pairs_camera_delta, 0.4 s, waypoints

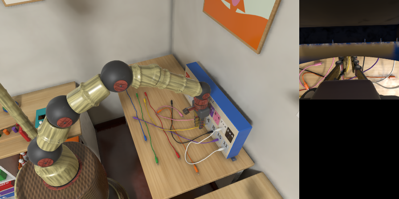R 279 141 1122, 16 65 74, 33 67 -66, 11. Camera 989, -6 -69 -72

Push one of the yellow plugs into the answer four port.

position x=+9 y=-2 z=+1 rotation rx=+0.2 ry=-0.1 rz=-0.5 grip=-11
